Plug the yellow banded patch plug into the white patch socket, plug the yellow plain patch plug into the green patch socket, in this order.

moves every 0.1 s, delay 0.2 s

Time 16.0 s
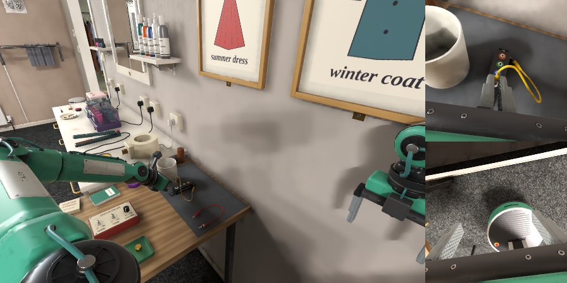C527 R585594325500600500561500421110e615531236 L459647435553565554572500430007e386559340

L500500499
hold
L500500499
L500502499
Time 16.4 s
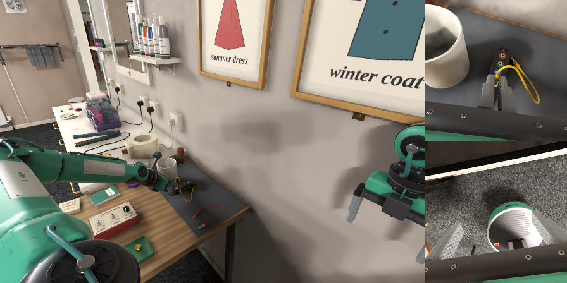C527 R585594325500600500561500421110e615531237 L459647435553565554572500431007e386560341

L500504499
L500504499
L500505499
L500506499
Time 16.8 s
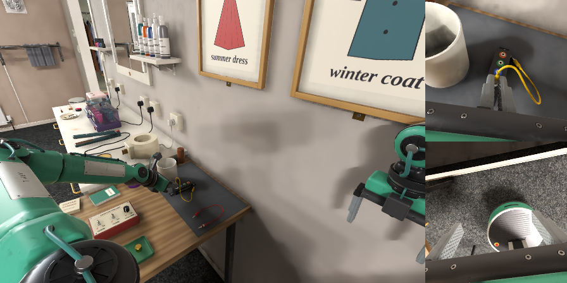C527 R585594325500600500561500421110e615531237 L459648435553565555572500431007e386560341

L500506499
L500505499
L500506499
L500507499
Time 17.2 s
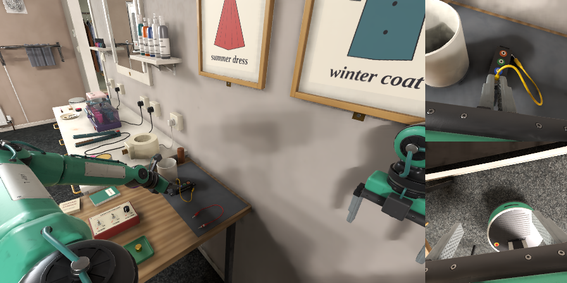C527 R585594325500600500561500421110e615531237 L459650435553565555572500431007e386562341

L500509499
L500510499
L500499499499500500500
L500498499499500501500
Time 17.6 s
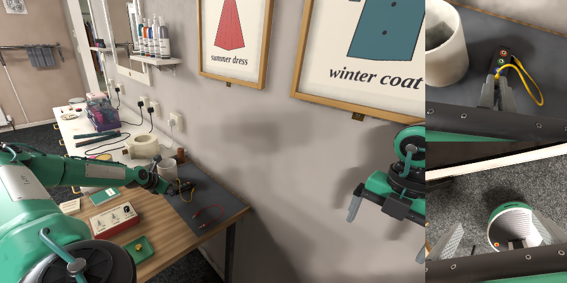C527 R585594325500600500561501421110e615531237 L459650436553564556572500431007e386563341

hold
hold
hold
hold
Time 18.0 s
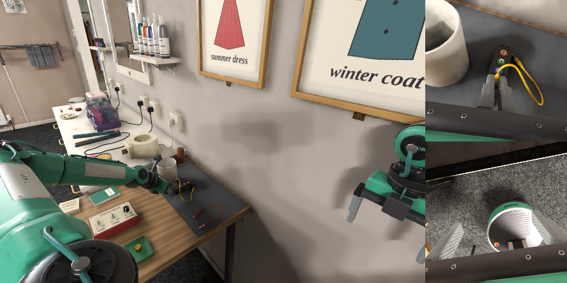C527 R585594325500600500561500421110e615531236 L459650435553565555572500431006e386562341

L500497499499500501500
L500495499
hold
L500495499501500499500
L500496498
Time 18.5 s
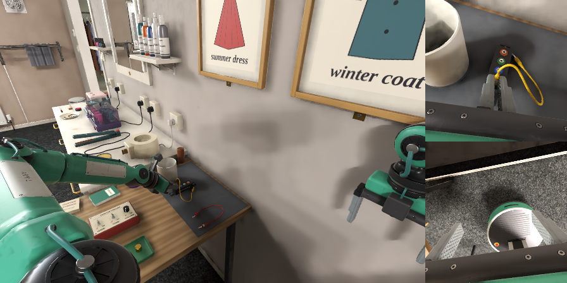C527 R585594325500600500561500421110e615531236 L459650435552566554572500431006e387560341

L500497498
hold
hold
hold
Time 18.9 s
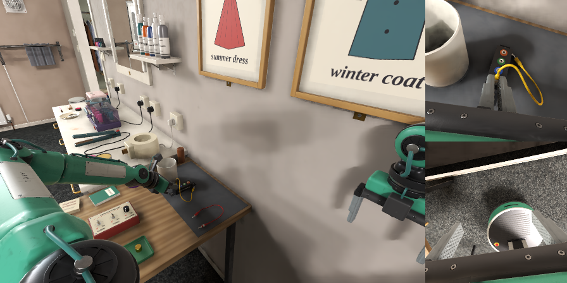C527 R585593325500600500561500421110e615530236 L459650435552566554572500431006e387561341

L500498499
L500499499
hold
hold
L500499499500500500514
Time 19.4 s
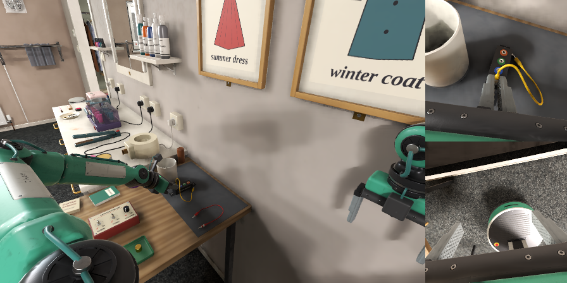C527 R585594325500600500561500421110e615531236 L459650435552566554572500431006e386561341

L500499499500500500506
hold
L500499498
L500498498
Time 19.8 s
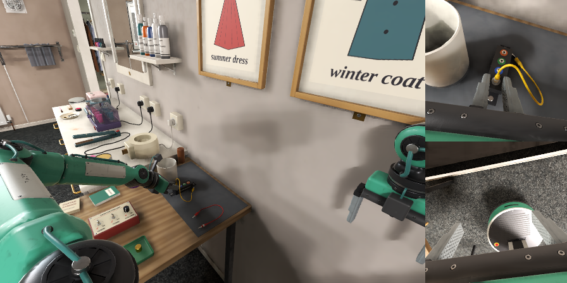C527 R585594325500600500561500421110e615531236 L459650435553566554572500431012e386561341

L500497498
L500496499
L500495499
hold
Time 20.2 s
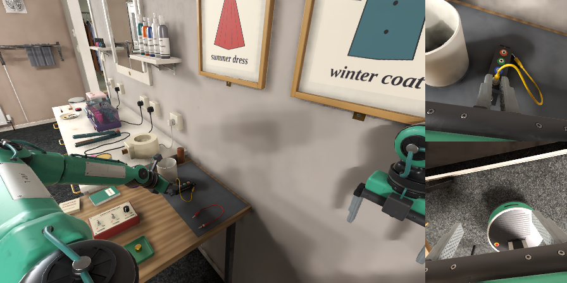C527 R585594325500600500561500421110e615531236 L459650435553566554572500431012e386561341

hold
hold
L500498499500500500487
hold
hold
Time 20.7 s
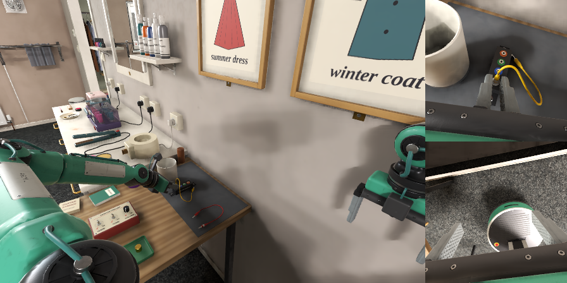C527 R585594325500600500561500421110e615531236 L459649435553566554572500431012e386561341

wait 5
L500499499
L500501499
L500503499
L500504499
L500506499
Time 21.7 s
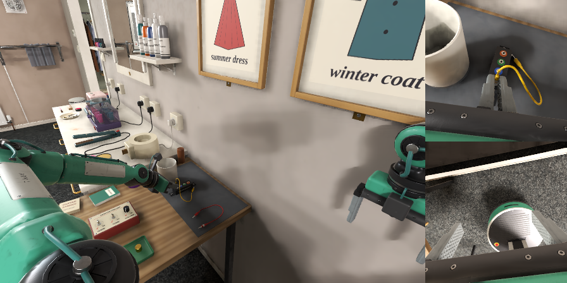C527 R585594325500600500561500421110e615531237 L459649435553565554572500431007e386561341

L500507499
L500508499
L500500500500500500500
L500499499499500501500
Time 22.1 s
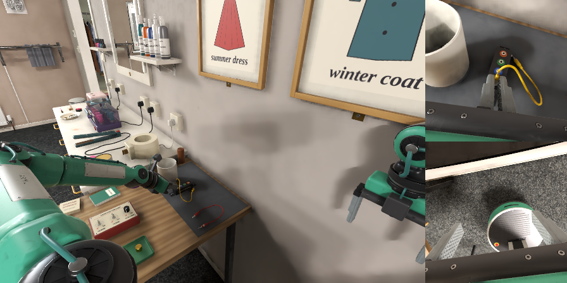C527 R585594325500600500561501421110e615531237 L459650436553564555572500431007e386563341

hold
hold
hold
hold
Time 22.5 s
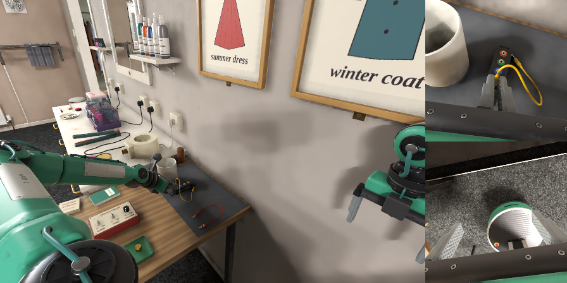C527 R585594325500600500561500421110e615531236 L459649435553565555572500431007e386561341

L500499499500501501500
L500498499
hold
hold
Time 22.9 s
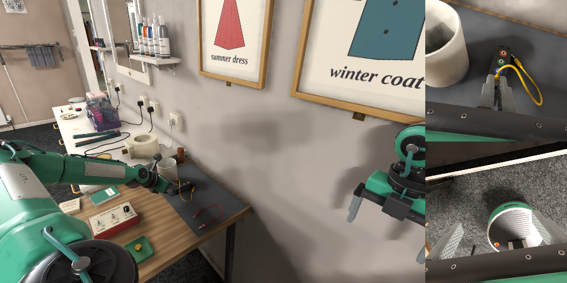C527 R585594325500600500561500421110e615531236 L459649435553565554572500430007e386561341

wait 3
L500499499500499500515
L500499499500499500513
L500498498500500500500
hold
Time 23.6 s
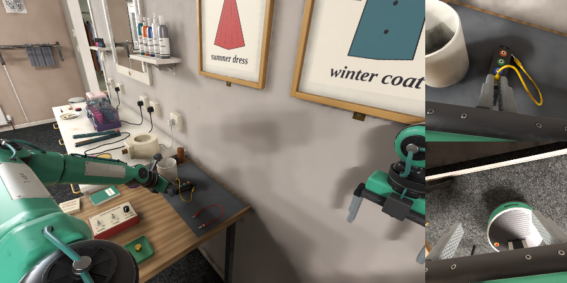C527 R585594325500600500561500421110e615531236 L459650435552566554572500430019e386561341

L497493496
L493485491
L489477485501502502500
L488471483503506506500
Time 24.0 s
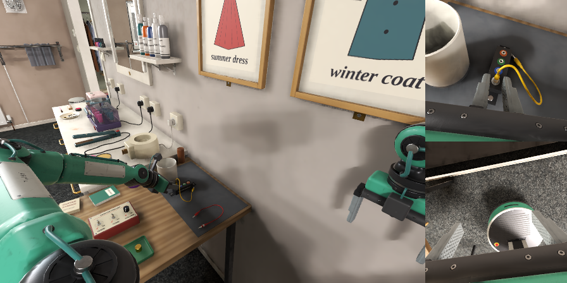C527 R585594325500600500561500421110e615531236 L458649434552566554572500430020e386560340

L492475485505511510500
L501487491507516515500
L507495497509518517500
L509498499509519518500
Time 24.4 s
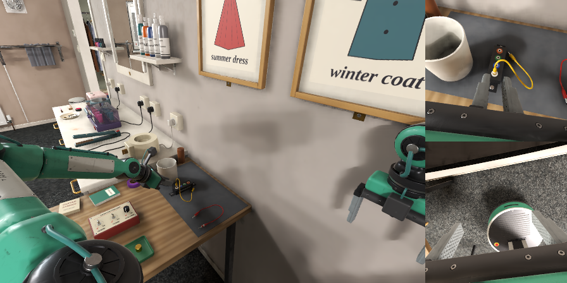C527 R585593325500600500561500421110e615531237 L454639429551568552565509424020e381553333

L508498498509519519500
L508497498509519519500
L508497498509519519500
L508498498509519518500
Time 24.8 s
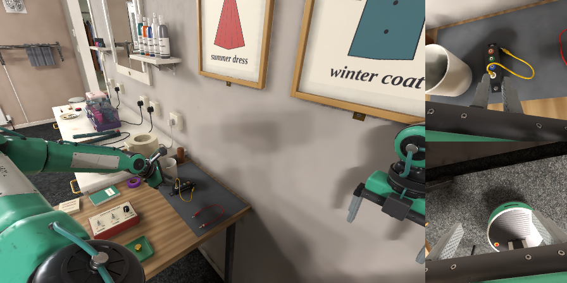C527 R585594325500600500561500421110e615531236 L457638428546575548535534413020e384550335

L509498499509519518500
L508497499509519518500
L508497499509519519500
L508497499510519519500
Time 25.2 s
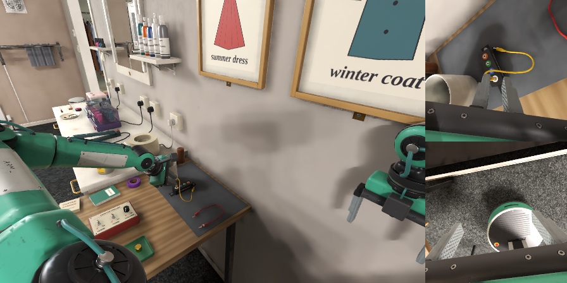C527 R585594325500600500561500421110e615531236 L461637427538580546497551414020e386549339

L508497499509519518500
L508497500509519518500
L508497500509519518500
L508496499509519519500
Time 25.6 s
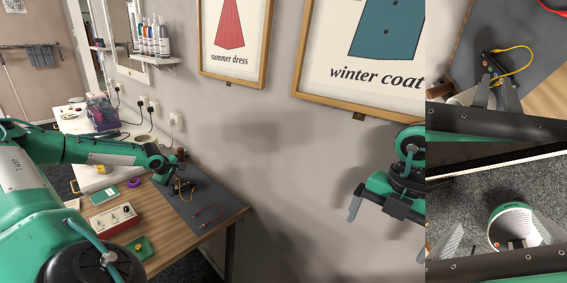C527 R585594325500600500561500421110e615531236 L464636427529583548457556429020e389550342

L508496499509519519500
L508496500510519518500
L508496500510519518500
L508496500509519519500
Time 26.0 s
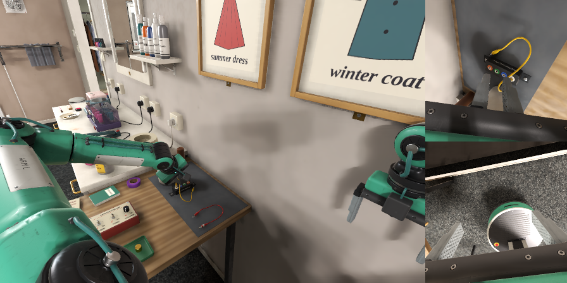C527 R585594325500600500561500421110e615531236 L468635428519583552425547453020e391551345

L509496500509519519500
L509496500509519518500
L509500502509518518500
L509507506509518518500
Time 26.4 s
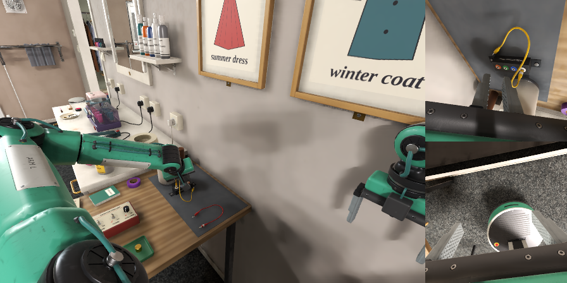C527 R585594325500600500561500421110e615531236 L471634428513580559405526485020e394552348

L508519511507514514500
L506532517504507507500
L503534517
L501527512
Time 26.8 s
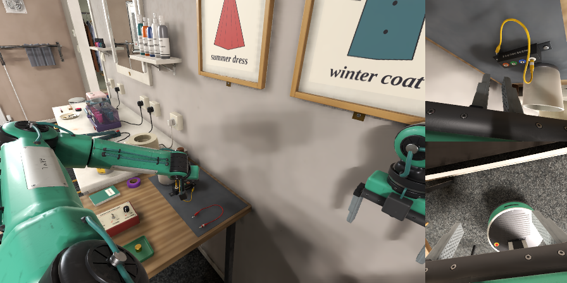C527 R585594325500600500561500421110e615531236 L475638432509575566401502512020e398556353

L501515506
hold
L500499499500501500500
hold
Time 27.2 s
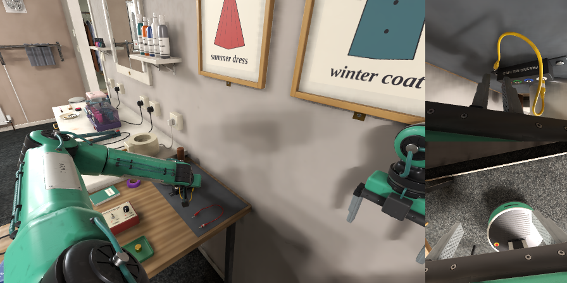C527 R585594325500600500561500421110e615530236 L476651437509574566401500514020e403563357

hold
L500500499500500500494
L502502500500502500500
L503503500500503500500
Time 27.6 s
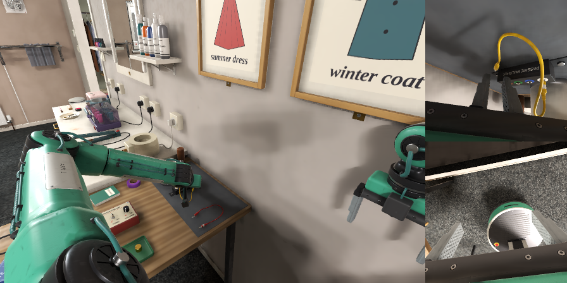C527 R585594325500600500561500421110e615531236 L476651438510574566401500515020e403563357

L501504499
L500504499
L500504499
L500504499
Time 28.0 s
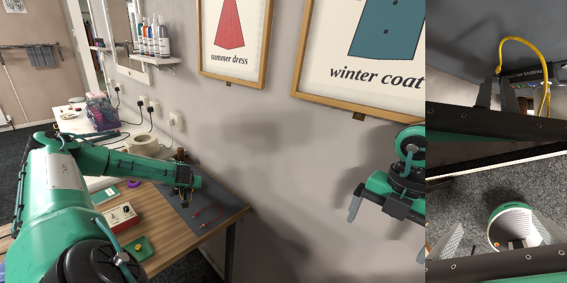C527 R585594325500600500561500421110e615531236 L477653438511574566401500517014e403564358

L500504499
L500504499
L500503498
L500503499
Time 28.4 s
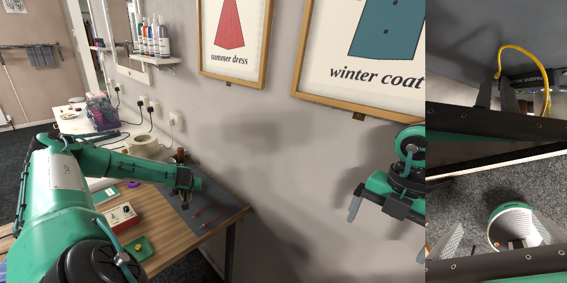C527 R585594325500600500561500421110e615531236 L477655438511574566401500517014e404565358

L500503499
L500499499
hold
hold
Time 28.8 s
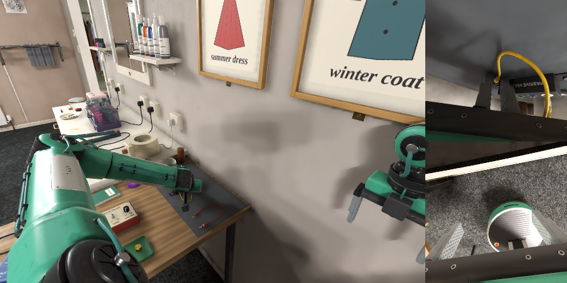C527 R585594325500600500561500421110e615531237 L477657438511574566401500517013e405566359

hold
hold
hold
L500498499
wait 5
L499498499
hold
hold
hold
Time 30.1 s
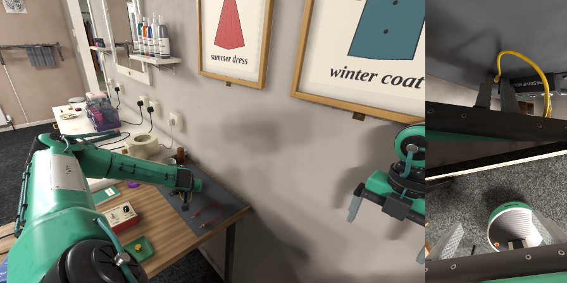C527 R585594325500600500561500421110e615531236 L477656438511574566401500517014e404566358

L500499499500500500486
hold
hold
hold
L499493499501499499500
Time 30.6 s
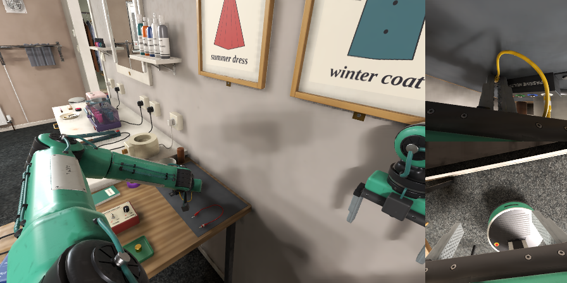C527 R585594325500600500561500421110e615531236 L477656438511575566401500517007e404566358

L500482499501498498500
L501479499501494493500
L501485499503486487500
L501491500504481482500
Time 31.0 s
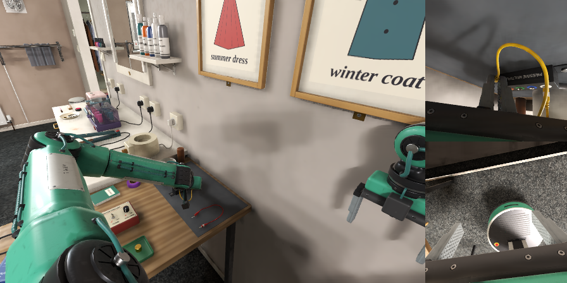C527 R585594325500600500561500421110e615531236 L477652438512574567401503515007e403564358

L502493500504480480500
L501493500504479480500
L501493500504479481500
L501493500504479480500
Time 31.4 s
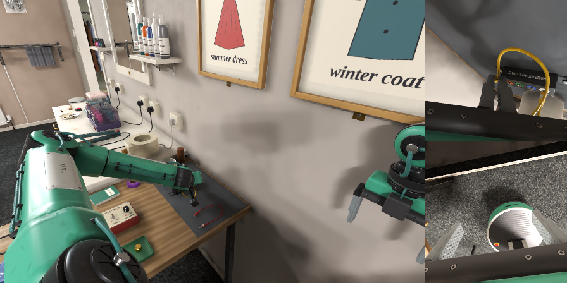C527 R585594325500600500561500421110e615531236 L478648439511567574405529487007e403563357

L501493499504479480500
L500493499504478480500
L500493500505478480500
L501494500505479480500
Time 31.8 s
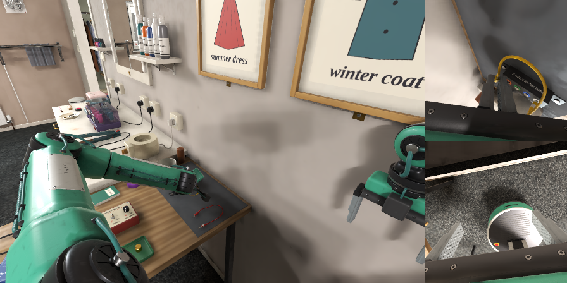C527 R585594325500600500561500421110e615531236 L478646439505560580426556462007e404565358

L500494499504479480500
L500493499504479480500
L500494498504479480500
L499494499504479480500
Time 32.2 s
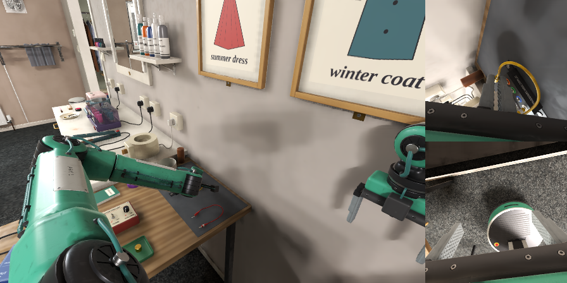C527 R585594325500600500561500421110e615531236 L478644439496555583462576448007e406568359

L497494500504479480500
L496495500504479480500
L495495500504479481500
L495495501504479480500
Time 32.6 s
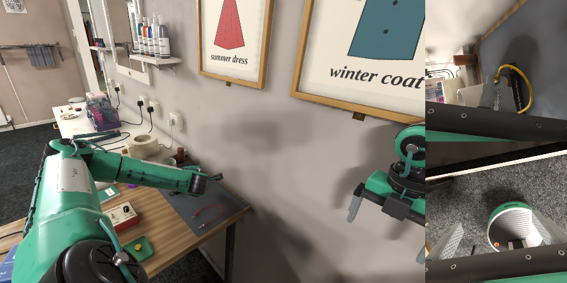C527 R585594325500600500561500421110e615531236 L477642439485553583505585447007e408571361

L495495501504479480500
L495495500504479481500
L494496500504479480500
L494496500504479480500
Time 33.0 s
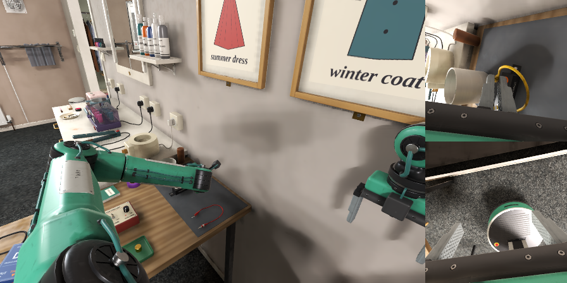C527 R585594325500600500561500421110e615531236 L475640440474554580545580460007e410573362

L495496500504479480500
L496496500504479480500
L495496500504479480500
L495496499504479480500
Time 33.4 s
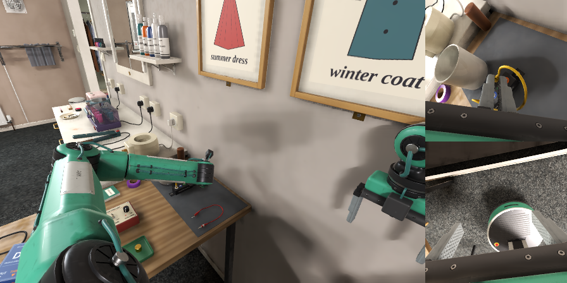C527 R585594325500600500561500421110e615531236 L473639441467559574577562484007e412574363

L495497499504479480500
L494499499504479480500
L493501499504479481500
L493502498504480481500
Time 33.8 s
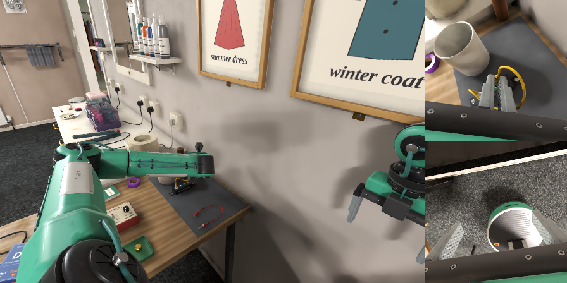C527 R585594325500600500561500421110e615531236 L471639441463566566592536516007e412574363

L493502498503481482500
L494501499503484484500
L496501499502488488500
L498500498501493493500
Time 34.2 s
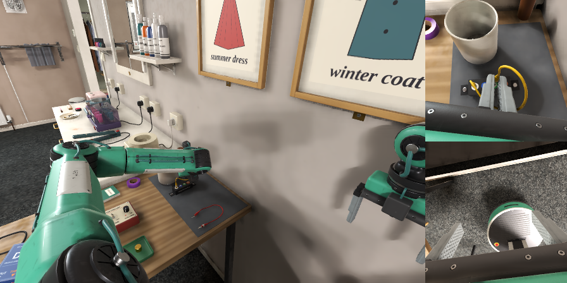C527 R585594325500600500561500421110e615531236 L468640441464573558589509545007e411573363

hold
hold
L500503499501500500500
L500507499
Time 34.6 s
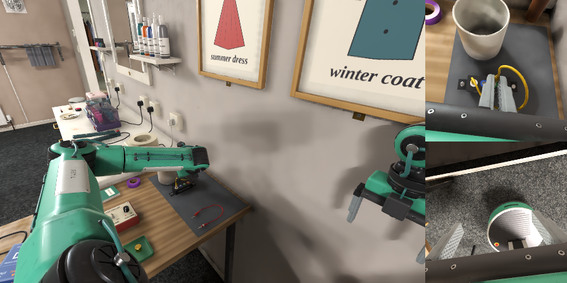C527 R585594325500600500561500421110e615531236 L467641441465575556585500553007e410572362

L500509499
L500508499
L500504499
hold
